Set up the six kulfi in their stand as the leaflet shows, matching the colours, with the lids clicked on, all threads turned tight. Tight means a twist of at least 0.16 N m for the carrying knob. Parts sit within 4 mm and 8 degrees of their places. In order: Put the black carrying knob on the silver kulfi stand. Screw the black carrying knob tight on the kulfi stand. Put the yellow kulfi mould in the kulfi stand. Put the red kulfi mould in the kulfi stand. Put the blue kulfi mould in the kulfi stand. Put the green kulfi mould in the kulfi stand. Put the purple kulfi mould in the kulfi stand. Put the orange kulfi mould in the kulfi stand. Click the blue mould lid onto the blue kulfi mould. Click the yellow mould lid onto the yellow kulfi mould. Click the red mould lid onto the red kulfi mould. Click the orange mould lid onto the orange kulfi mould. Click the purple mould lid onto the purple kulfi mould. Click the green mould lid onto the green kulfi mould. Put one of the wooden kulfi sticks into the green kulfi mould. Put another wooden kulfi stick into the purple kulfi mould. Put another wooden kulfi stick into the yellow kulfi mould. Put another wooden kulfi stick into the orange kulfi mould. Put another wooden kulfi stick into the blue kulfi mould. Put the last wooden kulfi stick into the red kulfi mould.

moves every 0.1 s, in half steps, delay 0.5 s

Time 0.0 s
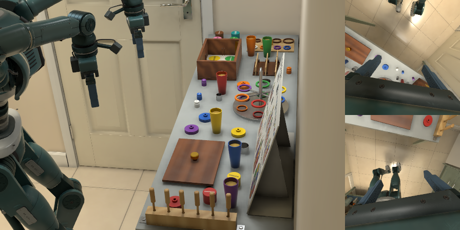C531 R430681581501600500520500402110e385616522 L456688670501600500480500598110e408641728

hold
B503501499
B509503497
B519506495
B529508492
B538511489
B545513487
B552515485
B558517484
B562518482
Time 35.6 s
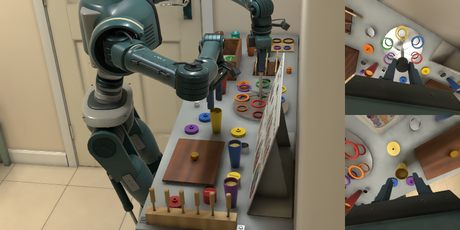C531 R518725634500600500453500412054e500666561 L560713671500600500491500400031e523657737

L500500500497618501500
L502500501499616502500
L502500501499616502500
L502500501499616502500
L502500501499616502500
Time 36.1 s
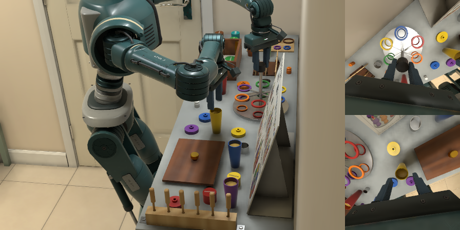C531 R518725634500600500453500412054e500666561 L560713671500600500408501460031e524658737

R500502500 L502500501499616502500
R502516501 L502500501500616500500
R503530504 L502500501500616500500
R503540504 L503500499500616500500
R500544500 L503500499498614499500
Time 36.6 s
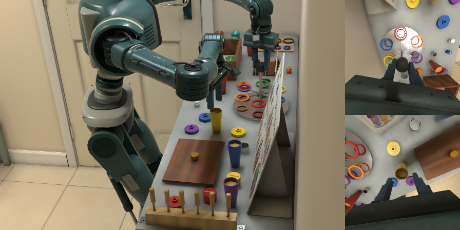C531 R518725634500600500453500412054e500666561 L560713671500600500421500562031e524659737

R500538500 L503500499498600499500
R500526500498500499460 L500500500500578500500
R500512500498500499460 L500500500500544500500
R500504500500500500460 L500500500499518502500
R500500500500502500460
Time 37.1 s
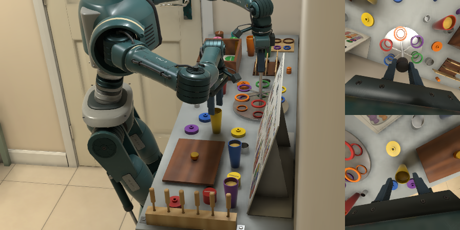C531 R518732635500600500453500412054e500668562 L560713671500600500515500599031e524660737

R500500500500502500490 L499500502500504500500
R500500500500500500490
R500500500500500500490
hold
hold
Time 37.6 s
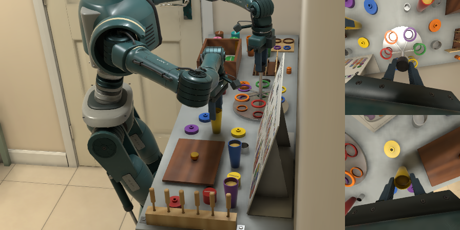C531 R518737635500600499452500412040e500671563 L560713671500600500557500582031e524661737

hold
hold
L499500502500502500515
hold
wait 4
L499470502500494500500
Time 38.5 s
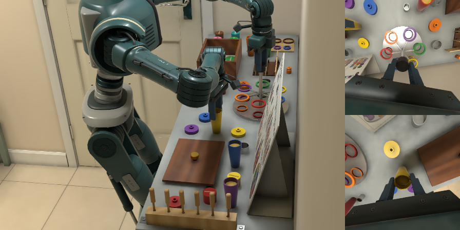C531 R518737635500600499452499412040e500671563 L560713671500600500558500581037e524661737

L495442506500482500506
L475452524500458500500
R500496500 L455482543502434501505
R500466500 L448510553502416501500e488496572
R502430501 L448528553500406500500e486504571
R500404500 L448536548500400500500e484510566
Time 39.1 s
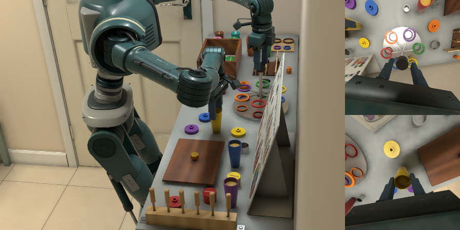C531 R519737635500600499452499412040e500671563 L560709671500600500556500583046e524660737

R504394502 L451538545501400503500e484514557
R521398508 L454540544501400503500e483510549
R544414519 L454540544502400501500e480512550
R569440531e537472542 L450544549500400500500
R593460543e546476556 L448546553500404500500
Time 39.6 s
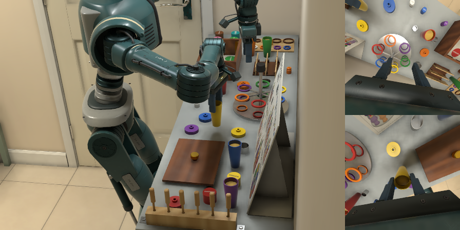C531 R519727635500600500452500412040e500668562 L548709683501600500490500600054e521656751

R603480548e548482566 L450544549500426500500
R605492549 L458538540501452503500
R605494549 L476520522499476502500
R604496551 L492506507500492500500
R603498554500500496500
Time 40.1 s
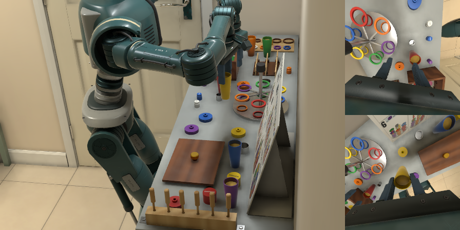C531 R529704639499600500452499412040e505657567 L535720695501600500415501552054e516660766

R599498561
R589498574
R575502583
R555528580
R536556564
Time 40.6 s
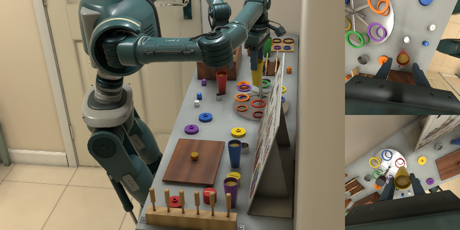C531 R557701653499600500452499412040e517655586 L528726702500600500403500524054e511663775

R519570538
R508566515
R503542504
hold
hold
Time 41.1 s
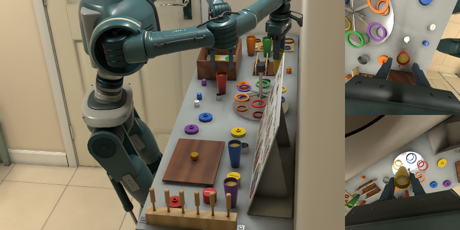C531 R575704672499600500452499412040e524655616 L528726702500600500403500524054e511663775

hold
R498512499 Le503490499
R496526500
R496542500
R498554499 L498504499
R500554500 L497514501
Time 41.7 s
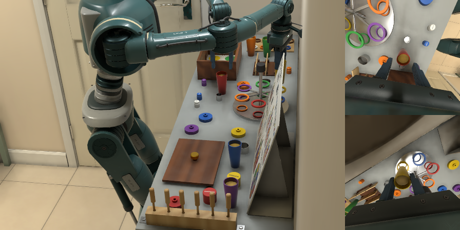C531 R577715676500600500452500412040e524661622 L528726702500600500403500524054e511663775

R500550500 L496528500
R500540500 L497540501
R500530500 L500542500
R500520500 L500534500
R500514500 L500524500
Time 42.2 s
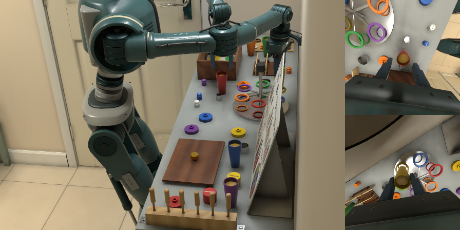C531 R577723676500600500452500412040e524665622 L528727702500600500403500524054e511662775

R500508500
L500504500
L500500500
L500500500500500500460
L500500500500500500460
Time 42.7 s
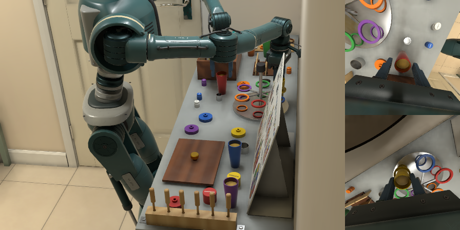C531 R577733676500600500452500412040e524670623 L528736702500600500403500524054e512667774

L500500500500498500460
L500500500500500500460
L500500500500500500490
L502500501500500500490
L502500501500500500490
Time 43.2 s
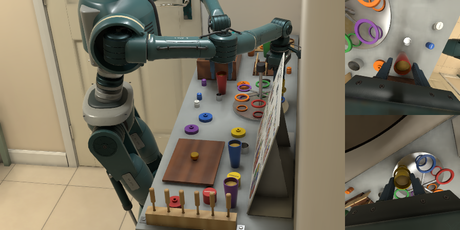C531 R577734676500600500452500412040e524670623 L528737702500600500403500524048e512667774

hold
hold
hold
hold
R500504500500500500514
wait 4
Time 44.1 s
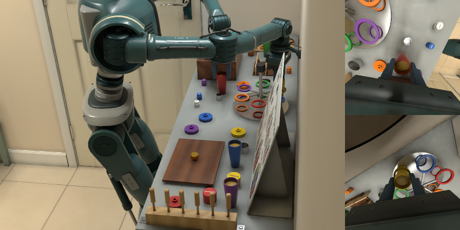C531 R577734676500600500452500412040e524670623 L528737702500600500403500524039e512667774

hold
R498464499
R493432492
R474428463500504500500
R452448430500508500500 L498496499
R437472405502510501500 L498466499
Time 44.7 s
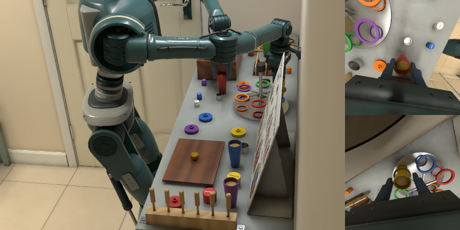C531 R577734676500600500452500412054e524670623 L528737702500600500403500524039e512667774

R427492394501512503500 L501430498
R424504390501514503500 L502404501
R427510389499514502500 L501396498
R431512386499516502500 L504412482
R434512384499516502500 L512436461501498503500
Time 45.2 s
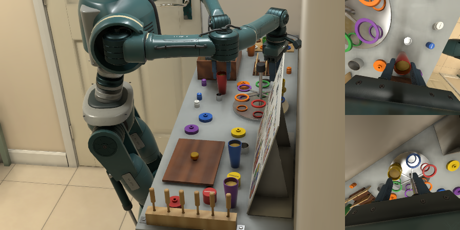C531 R572721668501600500450500414054e524663610 L528737702500600500403500524039e512667774

R439514382501516503500 L521466430502496501500
R442514381500516504500 L528490405500496500500e544486410
R445512380499514502500 L530506392498496499500
R449512380499514502500 L534510392498494499500
R451512381499512502500 L541512397498494499500
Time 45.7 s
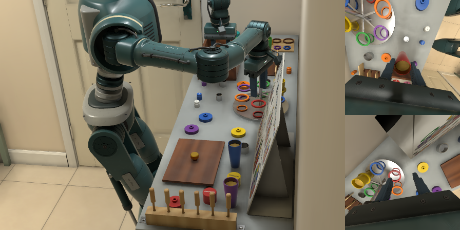C531 R553721640501600500439501421054e512663576 L528714701501600500403501524039e511657774

R453510382499510502500 L551514400498494499500
R460508403500506500500 L566516410499494497500
R472506429500504500500 L575516423501496498500
R487504463 L573512446
L561510470499498497500
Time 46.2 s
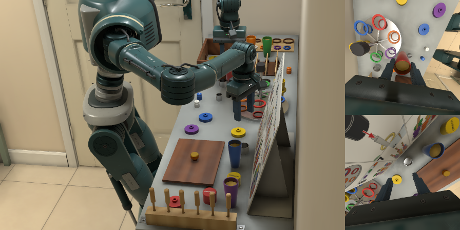C531 R536725605501600500428501431054e481664549 L536711674499600500402499519039e523655745

L537506489
R499500502 L514502498
hold
L502500501
L502504501
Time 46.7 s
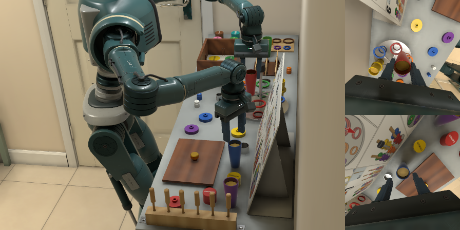C531 R529726586501600501425501434054e466663543 L551714655499600501401499516039e523657724

L502514501
L502528501
L500542500
R500502500 L500552500
R501514498 L500554500
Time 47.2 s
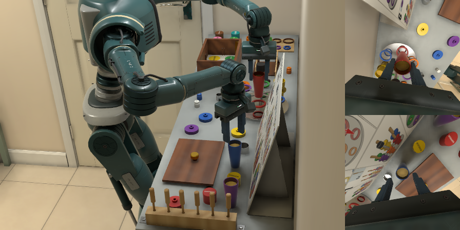C531 R529726586500600500425500434054e466663543 L556715653500600500401500515039e523658721

R502528496 L500552500
R502538496 L500542500
R501540498 L500530500
R498532499 L499522502
R498522499 L500514500
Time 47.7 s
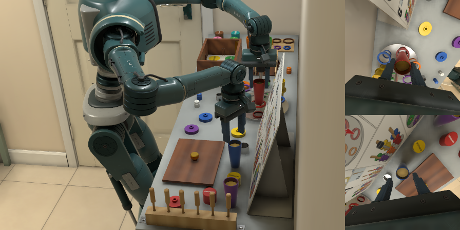C531 R529726586500600500425500434054e467663543 L556723653500600500401500515039e523663721

L500506500
hold
hold
R501500498500500500460
R501502498500500500460
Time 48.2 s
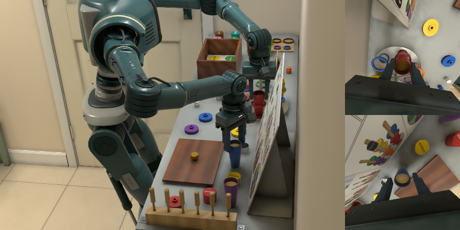C531 R529735585500600500425500434054e468665544 L556734653500600500401500515039e522668720

R500502500500500500460
R500500500500500500460
hold
hold
L500502500499500502515
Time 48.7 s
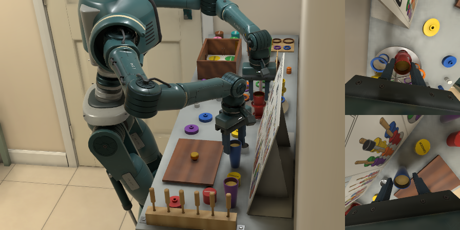C531 R529737585500600500425500434050e468665544 L556734653500600500401500515039e522668720

hold
L500502500500500500500
hold
hold
hold
R502464501 L500462500
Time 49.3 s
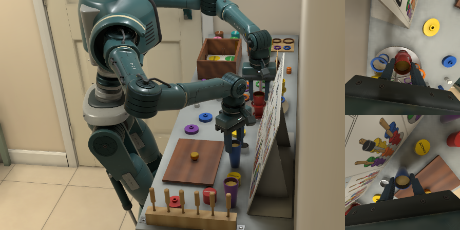C531 R529737585500600500425500434039e468665544 L556734653500600500401500515043e522668720

R502424501 L500422500
R502396501 L500390504500496500500
R502392505 L495380511500494500500
R510408525 L488378521500492500500
R520434550 L478392536500492500500
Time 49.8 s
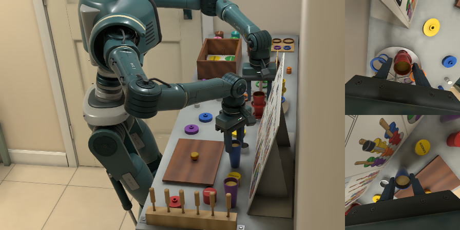C531 R529734585500600500425500434039e467665543 L556732653500600500401500515054e523667720

R532462580 L468434562500492500500
R540480601 L464478585502490501500
R544492610e598474554 L475512606501490503500
R544496610500500500500 L492526618499488502500
R547496609 L511534625499488502500
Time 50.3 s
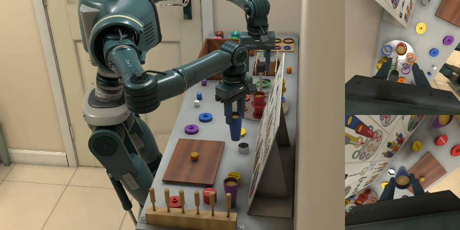C531 R531710590500600500425501434039e471661544 L553702658501600500400501510054e523651727

R550498608 L525534623502488501500
R556500605 L533534620502488501500e469510583
R559498602 L538532618502486501500e466510575
R566498598 L543530618500486500500
R575498594 L543530618500488500500
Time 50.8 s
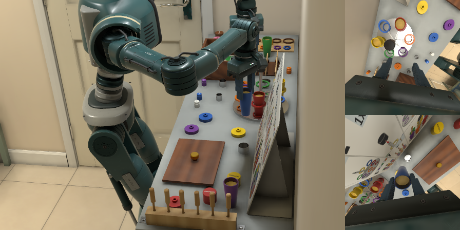C531 R541707616500600500425500434039e492657555 L549702682501600499400501501054e521651749

R580506588 L543530618502488501500
R580518579 L543530618502488501500
R560536556 L543530618500488500500
R536548531 L543530618500490500500
R515534510 L542528616501490498500
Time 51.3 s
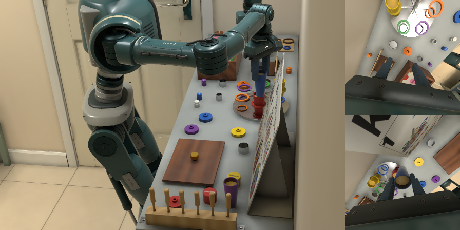C531 R557706643499600500425499434039e513656578 L559710714500600499401500489054e513655772

L542528616501490498500
R501500498 L542528616500490500500
L539528612502492501500
L533522592
L525516568501498498500
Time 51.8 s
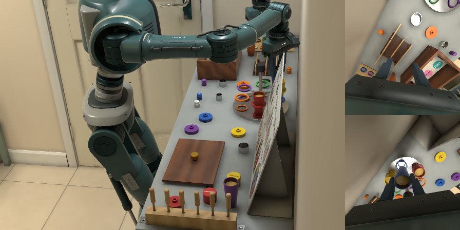C531 R572714659499600500425500434039e523659601 L571718746499600499402499479054e506660783

L515508534
L506502512
hold
hold
L501500498
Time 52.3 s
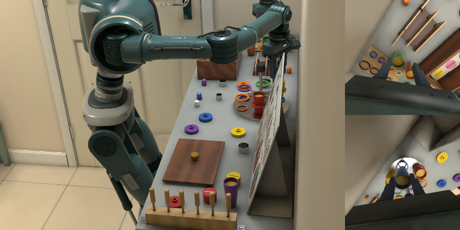C531 R573714658500600500425500434039e523660602 L581725774499600500404499472054e506664782

hold
hold
L501500498
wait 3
R502514501
R503532499
R503548499
R500554500 L500502500
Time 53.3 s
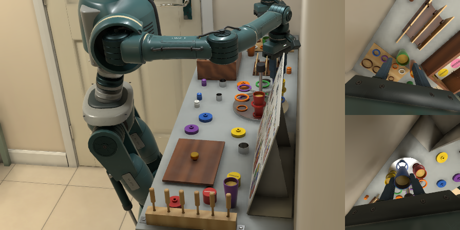C531 R572714658500600500425500434039e523660602 L582726776500600500404500472054e507665781

R500554500 L498516499
R500550500 L498530499
R500542500 L497540501
R498532499 L500542500
R500522500 L500536500
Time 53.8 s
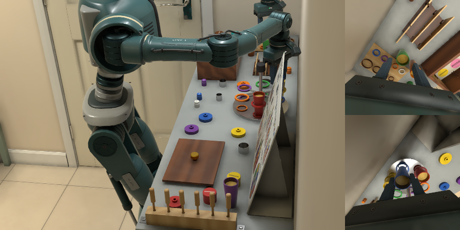C531 R573722658500600500425500434039e523663602 L582726776500600500404500472054e507665781

R500514500 L500524500
R500506500 L500512500
hold
hold
L502500501500500500460
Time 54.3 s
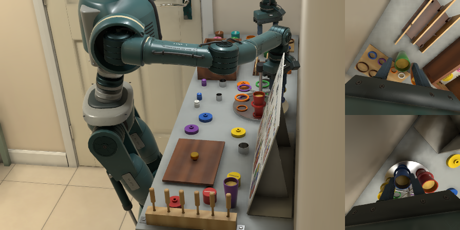C531 R573733658500600500425500434039e523669603 L582735776500600500404500472054e507668780

L502500501500500500460
L500502500500500500460
L500502500500500500460
L500502500500500500490
L500502500500500500490
L500502500500500500490
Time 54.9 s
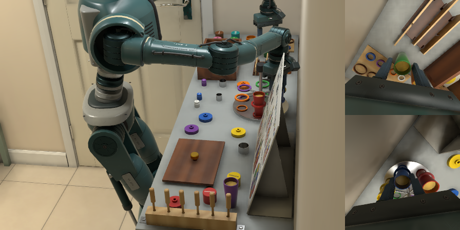C531 R573734658500600500425500434039e523670603 L582737776500600500404500472054e508670779

hold
hold
hold
hold
R500504500
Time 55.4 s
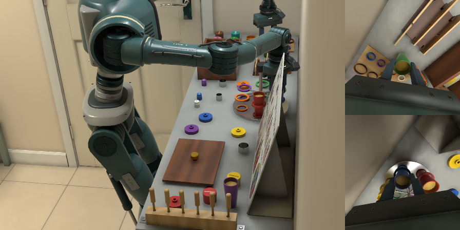C531 R573734658500600500425500434039e523670603 L582737776501600500404501472039e508670780

R500502500500500500515
hold
R500500500
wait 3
R501470498 L500464500
R495444493500502500500 L502424501
R468444474 L502394501
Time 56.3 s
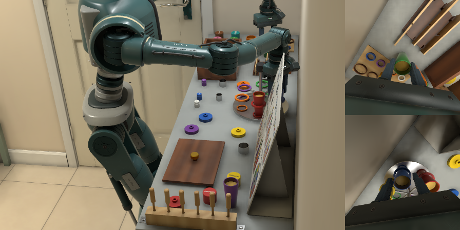C531 R573734658500600500425500434054e523670603 L582737776501600500404500472039e508670780

R440462449500504500500 L498390495
R423482429e466482401 L496408471e499454502
R414494421499506502500e455486396 L489436444e499464502
R410502414501506503500 L484468414e500480500
R416504408501508503500 L480488395e508490493
R425504402499508502500 L479498383
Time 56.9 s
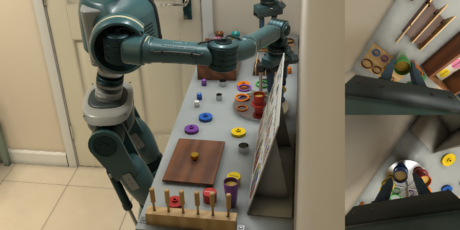C531 R570725656500600500425500434054e522666598 L582724777501600500404500472039e507664781

R435506395499508502500 L478502380
R446504392499508502500 L478502380
R453504386499508502500 L477504382499500502500
R464504382499508502500 L480504381
R471506381499508502500 L480504381
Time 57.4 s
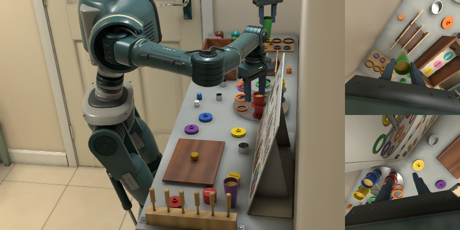C531 R549723635501600500421501438054e508663571 L579709760501600500404501472039e507656781

R475506381499508502500 L479504383
R478504380500508500500 L479504383
R481502379500508500500 L479506383
R481504379498508499500 L479508388
R478504380498508499500 L482518409
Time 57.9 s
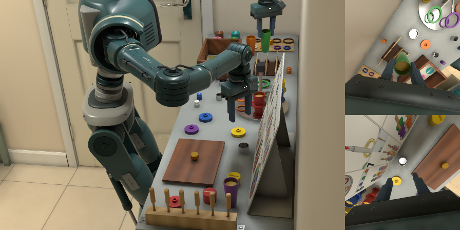C531 R535724606501600500417501444054e484663550 L572710728500600500404500472039e512656773

R478504380498508499500 L487524436
R480502381497506501500 L493518468
R482502387499504502500 L498506490
R483502407500504500500
R487502431 L500500500
